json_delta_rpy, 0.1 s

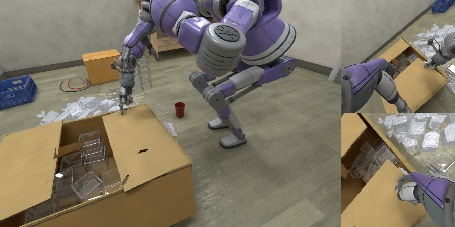R 625 57 403, -13 87 -48, 45 -38 -81, 0, tips 33 78 94, 29 110 121, 5 40 64, -10 38 59. L 528 166 641, -17 -1 -99, -98 -10 17, 96, tips 15 12 123, 22 -106 124, 4 -106 125, -13 -107 122. Camera 561 788 841, -16 -80 -58, -97 23 -5

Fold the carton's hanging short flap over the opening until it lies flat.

{"right": {"position": {"x": 0.3, "y": -0.2, "z": -2.8}}}
